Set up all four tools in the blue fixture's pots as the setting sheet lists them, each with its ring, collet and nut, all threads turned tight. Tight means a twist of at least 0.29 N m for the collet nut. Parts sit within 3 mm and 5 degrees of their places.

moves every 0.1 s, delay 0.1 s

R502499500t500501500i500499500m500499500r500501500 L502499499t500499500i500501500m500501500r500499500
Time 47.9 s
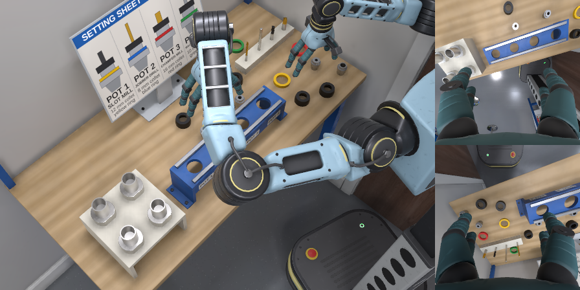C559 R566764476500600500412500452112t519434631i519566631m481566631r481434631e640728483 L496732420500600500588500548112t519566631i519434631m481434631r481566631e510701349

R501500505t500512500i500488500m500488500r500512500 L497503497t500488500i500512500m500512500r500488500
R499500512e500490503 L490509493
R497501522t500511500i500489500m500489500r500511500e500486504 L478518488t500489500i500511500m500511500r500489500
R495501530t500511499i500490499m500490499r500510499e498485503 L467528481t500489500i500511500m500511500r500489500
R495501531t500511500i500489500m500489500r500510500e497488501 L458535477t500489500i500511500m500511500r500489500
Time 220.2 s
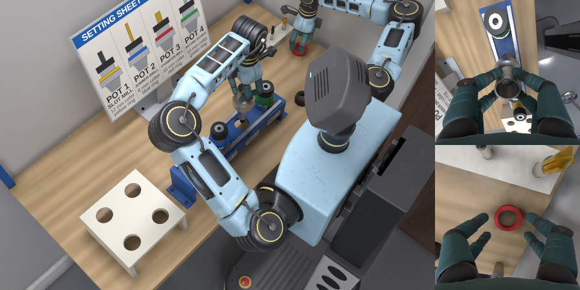C559 R572817542500600499547501588060t519462631i519538631m481538631r481462631e628743493 L517766448500600500554500416013t520514629i519485630m481485630r481515630e477710382

R500519498501499500500 L501541497e496515506
R500510498 L501536498e497515507
L501531497e498513506
R501501498 L500525498e499511505
L500520498e500509505
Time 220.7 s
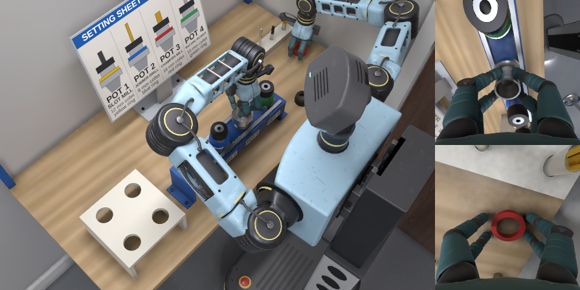C559 R572824542500600500546500589060t519462631i519538631m481538631r481462631e626744494 L517783448500600500554500416013t520514629i519485631m481485630r481515630e475716384

L501513498e500506504
L501508498e501503503
hold
hold
hold
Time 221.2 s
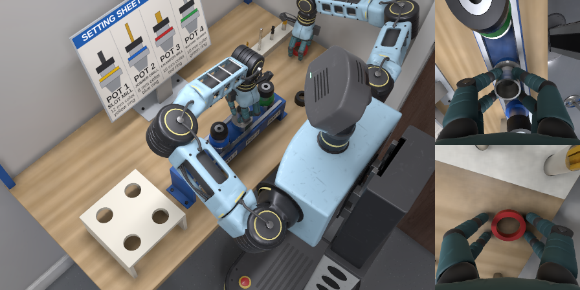C559 R572824542500600500546500589060t519462631i519538631m481538631r481462631e626744494 L517789448500600500554500416013t520514629i519485630m481485630r481515630e475718385

Rt500505500i500495500m500495500r500505500 L501502498t499480490i500532481m500532481r500469482
L501499498t500493497i500512495m500512495r500488495
R500500499500499500500t500505500i500495500m500495500 L501492498t500501500i500499500m500499500r500501500
Rt500505500i500495500m500495500r500505500 L499482498500499500500t499503500i500497500m500497500r500503500
Rt500505500i500495500m500495500r500505500 L494468496500495500500t499505500i500496500m500496500r500505500
R501500498500499500500t500505500i500495500m500495500r500505500 L485458493500491500500t499518501i500483500m500483500r500518501
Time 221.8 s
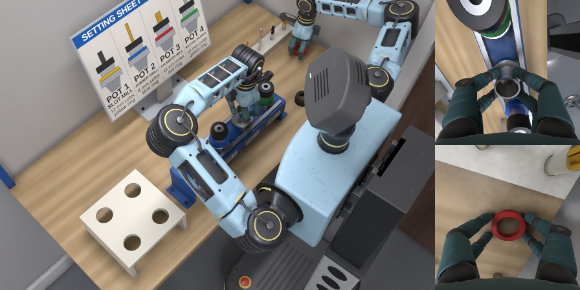C559 R572824542500600500545500589050t519468631i519534631m481533631r481465631e626744494 L517787448500600500554500416019t520516630i519481631m481482631r481518630e475717385

Rt500505500i500495500m500495500r500505500 L469459487500486500500t499531500i500471499m500474500r500526500
R500500498500499500500t500499500i500495500m500500501r500505500 L454465481500483500500t499524500i500477499m500479500r500521500
R500500499500499500500i500499500m500501500r500505500 L443474477499482500500t499511500i500488499r500512500
R500499499r500505500 L437482474499481500500t500500501i500498500r500504500e478495459
R500492499500500500500t500501500i500498500m500498500r500502500 L435490473499481500500e479498458
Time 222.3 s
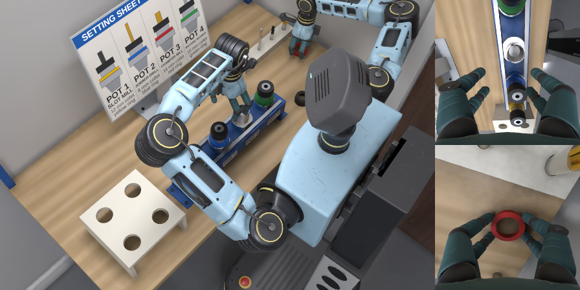C559 R572823542500600500545500590044t519470631i519530631m481531631r481470631e626744494 L505772443500600501569501427073t519545630i519456631m481459631r481542631e469712374

R499483498t500506499i500491498m500491498r500508498 L433495473499481500500e480501457
R496467492500499500500t500510498i500485497m500484497r500514497 L433499472500481501500t500499500i500501500
R492453485500497500500t500511497i500482495m500482495r500517495 L432501471500480501500
R486445475500494500500i500483496m500484496 L432503471500480501500
R482444466500493500500i500484496m500484496 L432504471499480501500
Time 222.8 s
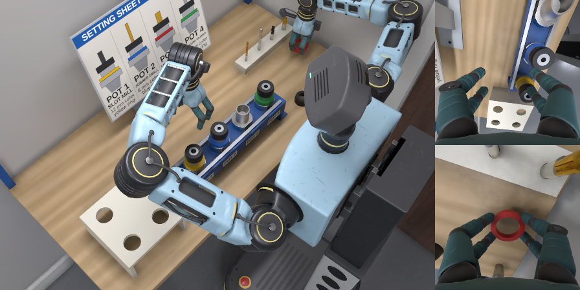C559 R571815540500600500543500590040t519473630i519528631m481529631r481473631e629743493 L478770433501600501585500448070t519543631i519457631m481457631r481543631e461713357

R477448459500492500500 L432505472499481501500
R474451454500492500500 L433506472499481501500e493509476
R471456450499492499500 L433507473499481501500e495508479
R470459447499492499500 L434509473499481501500e496508483
R469462444499492499500 L440510475500483501500e496509488
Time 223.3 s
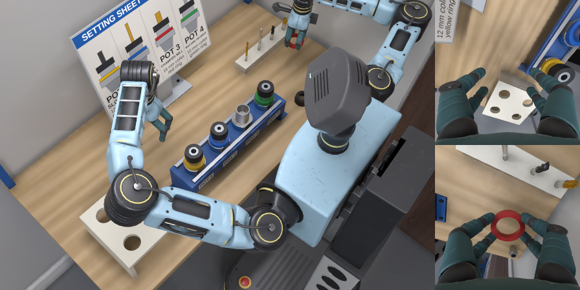C559 R562795525500600501534499594039t519473630i519528631m481529631r481474630e631742491 L451772422500600500596500472070t519543631i519457631m481457631r481543631e457717345

R469465443499492500500e482488509 L449511478500485501500
R468467442499492500500e478484511 L463510483500489501500e498504495
R468469442499492500500 L476509489500492501500e498506498
R467471441499492500500 L488506493
R467472440499492500500 L495503497
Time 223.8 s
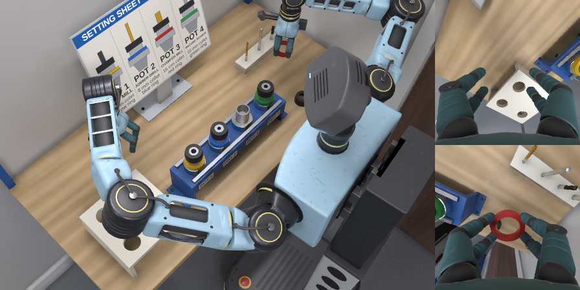C559 R549781503500600501523499597038t519473630i519527631m481529631r481474630e624737495 L432776415501600500600499491070t519543631i519457631m481457631r481543631e456719341

R467473439499492500500
R467475439499492500500e455470508
R466478439499492500500i500486496r500513497e451470506 L500500499
R465480438499492500500e447469502
R465485437499492500500e443471498
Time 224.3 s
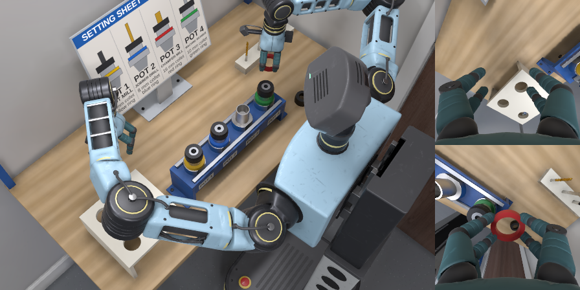C559 R535771480500600501513499599037t519473630i519526630m481529631r481475630e608727499 L431776414500600500600500493070t519543631i519457631m481457631r481543631e456720341

R465490437499492500500
R467500439499492500500
R469510443498492501500
R476522455498493501500
R484528469498494501500i500488497r500511497
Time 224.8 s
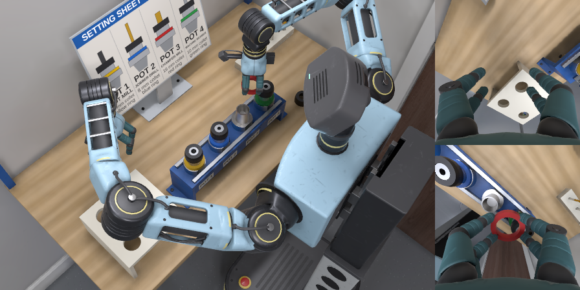C559 R522768456501600501502499600037t519473630i519526630m481529631r481476630e585717497 L430777414500600500600500493070t519543631i519457631m481457631r481543631e456720341

R492526482499496501500
R497520491499497501500
hold
R500506498
hold
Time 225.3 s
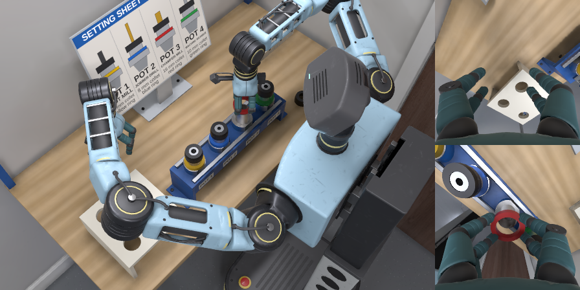C559 R517777448501600500496500600036t519473630i519525630m481529631r481476630e576719496 L430777414500600500600500493070t519543631i519457631m481457631r481543631e456720341

hold
hold
hold
hold
hold
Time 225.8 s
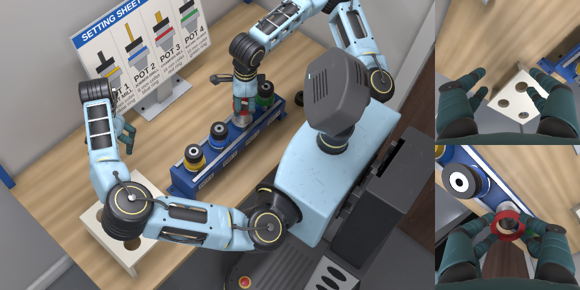C559 R517778448500600500496500600036t519473630i519525630m481529631r481476630e576720496 L430777414500600500600500493070t519543631i519457631m481457631r481543631e456720341

R502500501
hold
hold
Rt499510498i501490498m501483496r501510498
hold
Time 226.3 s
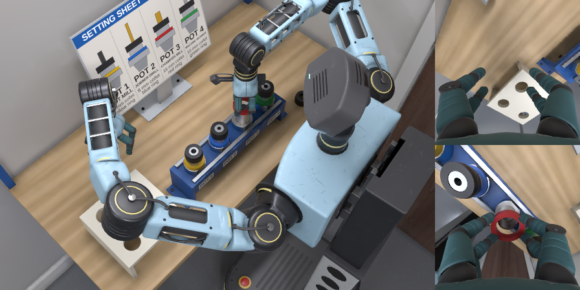C559 R517778448500600500496500600036t519473630i519525630m481529631r481476630e577720496 L430777414500600500600500493070t519543631i519457631m481457631r481543631e456720341

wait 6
R501501499
R501503499
R501505499
R501506500i501488497m501484496r501512497
R501507500
